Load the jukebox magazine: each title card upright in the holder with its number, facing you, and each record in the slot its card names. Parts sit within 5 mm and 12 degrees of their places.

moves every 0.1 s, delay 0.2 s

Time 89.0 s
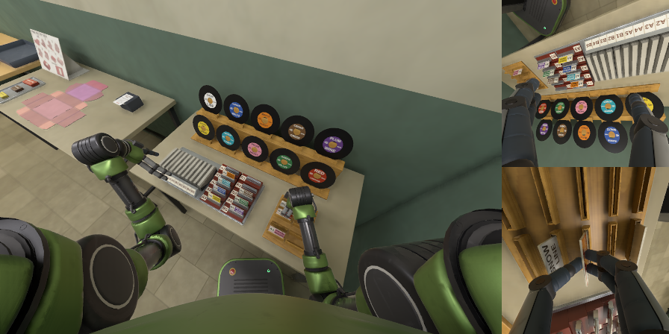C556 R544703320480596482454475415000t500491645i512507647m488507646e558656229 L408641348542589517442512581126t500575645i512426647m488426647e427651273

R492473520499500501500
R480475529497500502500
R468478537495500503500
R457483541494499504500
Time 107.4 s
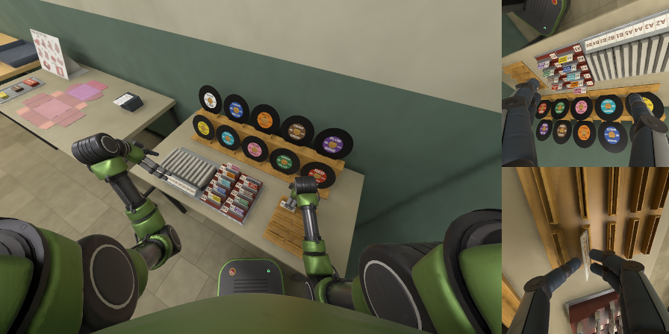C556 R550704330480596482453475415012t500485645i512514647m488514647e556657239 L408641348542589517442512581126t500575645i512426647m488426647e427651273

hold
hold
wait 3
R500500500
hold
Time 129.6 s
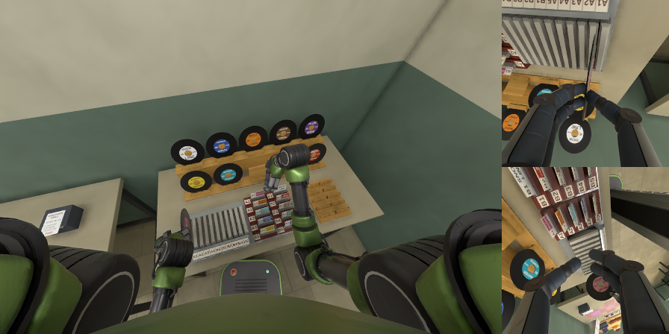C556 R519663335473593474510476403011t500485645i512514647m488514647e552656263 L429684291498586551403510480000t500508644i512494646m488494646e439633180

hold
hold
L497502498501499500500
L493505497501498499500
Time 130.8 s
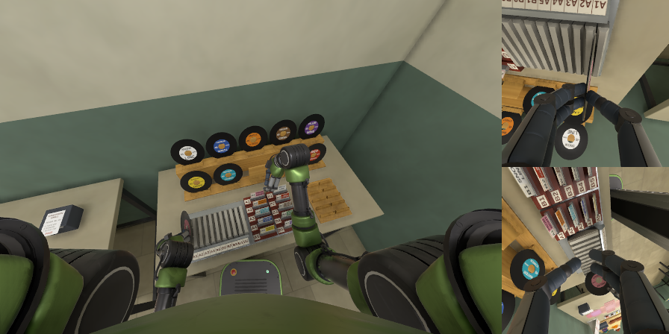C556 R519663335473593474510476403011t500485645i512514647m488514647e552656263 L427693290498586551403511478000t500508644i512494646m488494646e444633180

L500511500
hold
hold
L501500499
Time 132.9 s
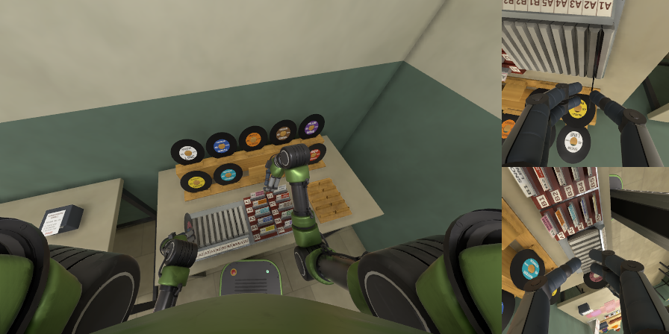C556 R519663335473593474510476403011t500485645i512514647m488514647e552656263 L431691294500586551402511481011t500515645i512487646m488486646e438636184

L527478557498519499500
L527480559498521499500
L527482560498522499500
L527483561498522499500
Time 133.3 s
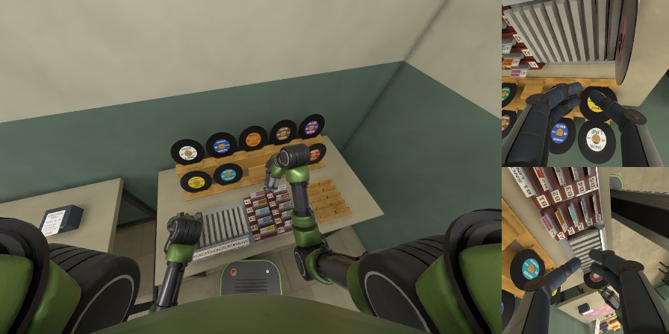C556 R519663335473593474510476403011t500485645i512514647m488514647e552656263 L440684312511587547401512501011t500515645i512487646m488486646e439647201

L527484561498522498500
L527485561498521498500
L526485560498521498500
L526486561498521499500
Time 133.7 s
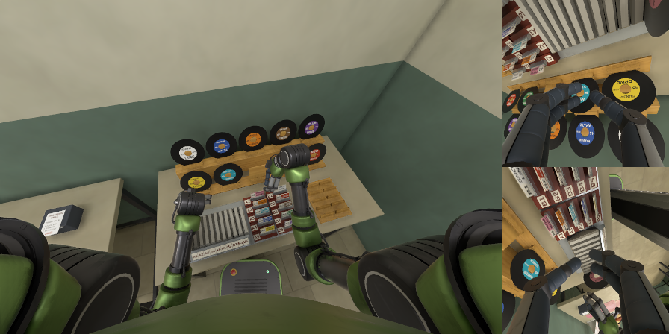C556 R519663335473593474510476403011t500485645i512514647m488514647e552656263 L450679333524588540405514526011t500515645i512487646m488486646e443656225

L526486561498521499500
L527486561498521499500
L527486561498520498500
L527486561499520498500
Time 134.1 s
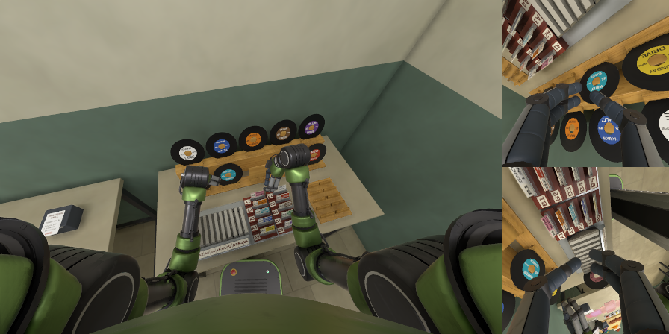C556 R519663335473593474510476403011t500485645i512514647m488514647e552656262 L458675351533589532413516546011t500515645i512487646m488486646e445658243

L527486561499520498500
L527487561499521499500
L528487561498521499500
L528487561498521499500
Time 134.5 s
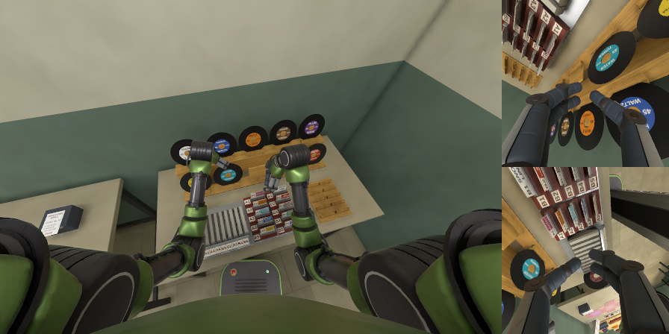C556 R519663334473593474510476403011t500485645i512514647m488514647e552656262 L467671371541589520426519565011t500515645i512487646m488486646e448654267

L528487561498521498500
L528487561498521498500
L528487561498521498500
L529488560499520499500
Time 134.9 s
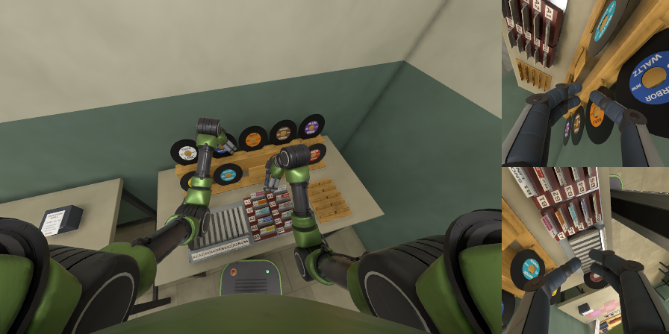C556 R519663334473593474510476403011t500485645i512514647m488514647e552656262 L477667392546589506445522581011t500515645i512487646m488486646e451644291

L528489557499518499500
L527491552500515499500
L523494543500511499500
L520498533500507499500
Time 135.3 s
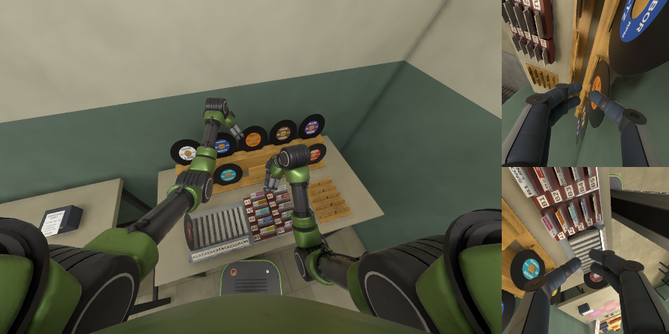C556 R519663334473593474510476403011t500485645i512514647m488514647e552656261 L488662415547588492468526591011t500515645i512487646m488486646e456619318

L515503520
L511508509
L507511500501500500500
L504511496
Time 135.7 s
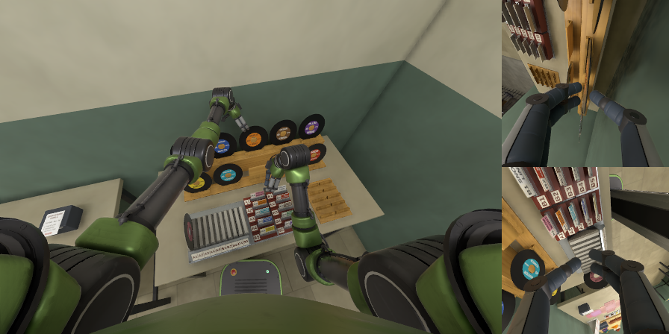C556 R519663334473593474510476403011t500485645i512514647m488514647e552656261 L494663424547587488474527593011t500515645i512487646m488486646e459597329

L502508495
hold
L500501496
hold
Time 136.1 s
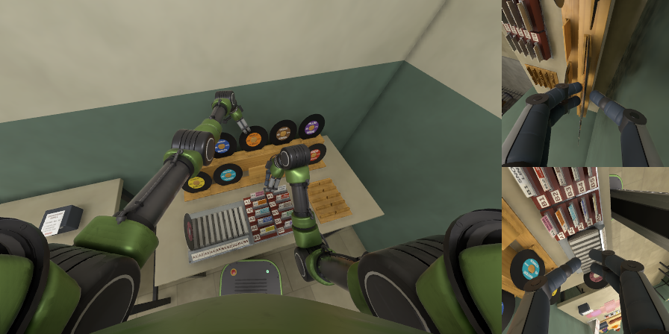C556 R519663334473593474510476403011t500485645i512514647m488514647e552656261 L495666424547587489474526593011t500515645i512487646m488486646e459595330

hold
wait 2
Lt500498500i500501500m500501500
L499498495t500495500i500504500m500505500
Lt500495500
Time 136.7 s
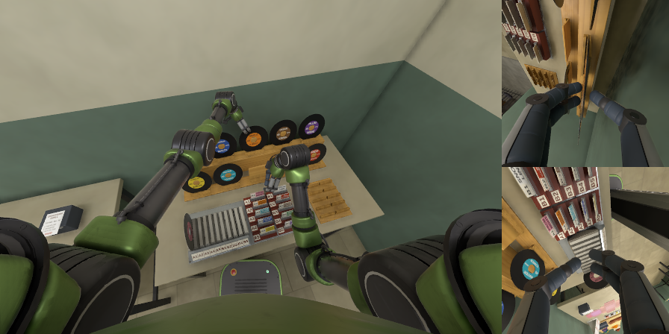C556 R519663334473593474510476403011t500485645i512514647m488514647e552656261 L495667424547587489474526593011t500515646i512487646m488486646e459596330

L499498495t500495500i500504500m500505500
Lt500495500i500504500m500505500
Lt500495500i500504500m500505500
Lt500500499i500504500m500501500
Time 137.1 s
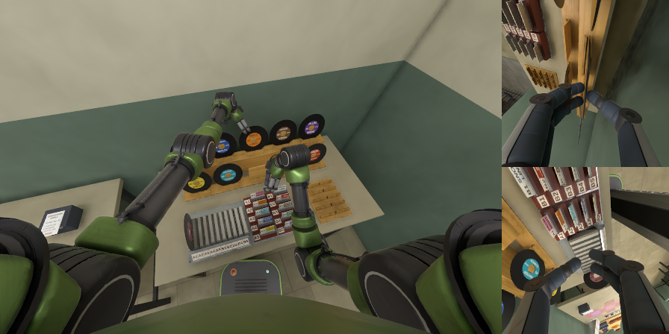C556 R519663334473593474510476403011t500485645i512514647m488514647e552656261 L495667424547587489474526593001t500509646i512491646m488491647e459598329

L500498497t500496498i500502499m500503498
L500494498t500490495i500506497m500508496
L499488499t500484492i500510495m500512495
L499480500t500484492i500511495m500512495
L498475500m500512494
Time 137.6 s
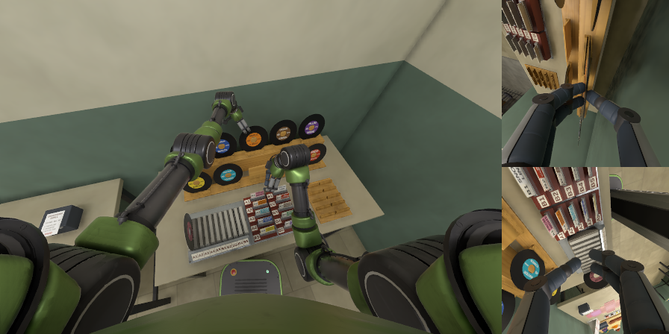C556 R519663334473593474510476403011t500485645i512514647m488514647e552656261 L495666424547587489474526593000t500508645i512493646m488493647e459598329

L499474492500499500500
L500477482500497501500
L499485468500494501500
L498490458501491501500
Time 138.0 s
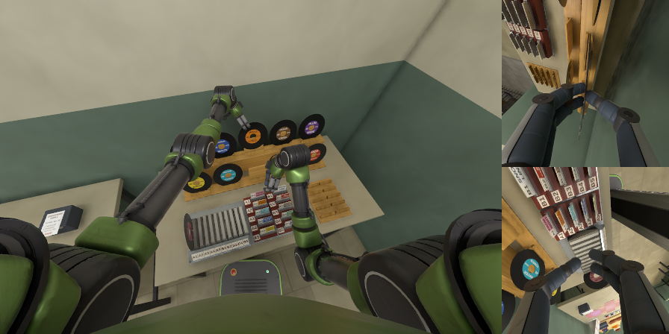C556 R519663334473593474510476403011t500485645i512514647m488514647e552656261 L495658424547588489474526593000t500507645i512493646m488493646e459604326

L495496449501488501500
L491500442502484501500
L486505437502480501500
L482509434502478501500
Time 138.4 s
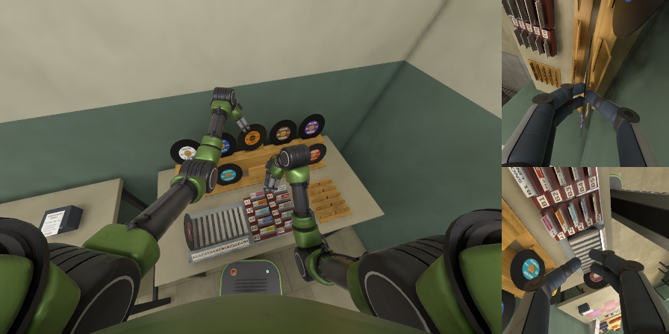C556 R519663334473593474510476403011t500485645i512514647m488514647e552656261 L494655412546588494465524590000t500507645i512493646m488493646e459620316

L479513434502477501500
L477515435501478501500
L475516437501478502500
L473516438501479502500
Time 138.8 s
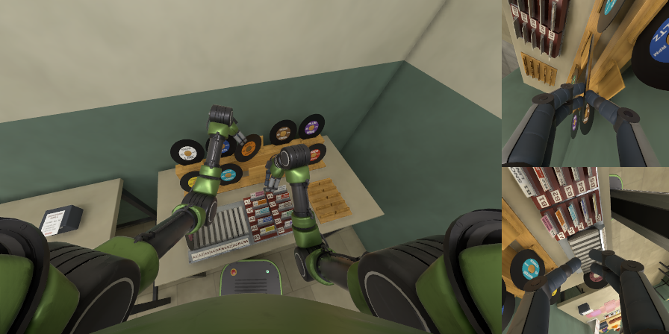C556 R519663334473593474510476403011t500485645i512514647m488514647e552656261 L489658392545589508444521580000t500507645i512493646m488493646e457640296

L472517439502479502500
L471518439502479502500
L470517440502479502500
L469517440502479502500
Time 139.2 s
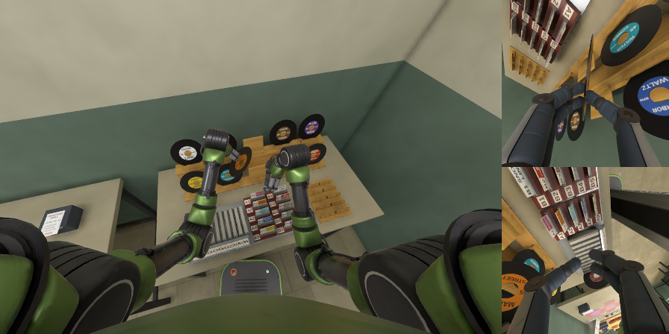C556 R519663334473593474510476403011t500485645i512514647m488514647e552656262 L480664371540589521425518563000t500507645i512493646m488493646e453652274

L468516441502480501500
L468516441502480501500
L468515441503480502500
L468515441503479502500
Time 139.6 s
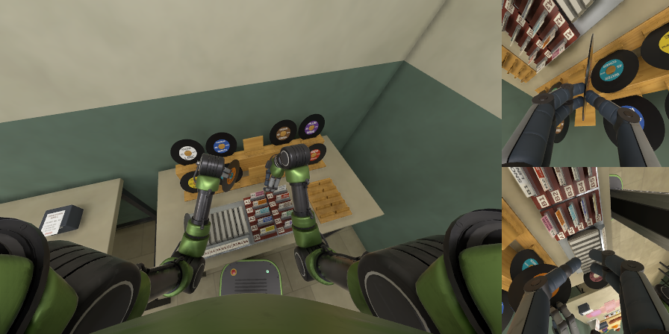C556 R519663334473593474510476403011t500485645i512514647m488514647e552656262 L469670352531589532411515543000t500507645i512493646m488493646e448657252

L467514441503479502500
L467513441503479502500
L468511440503479502500
L468510440502478502500
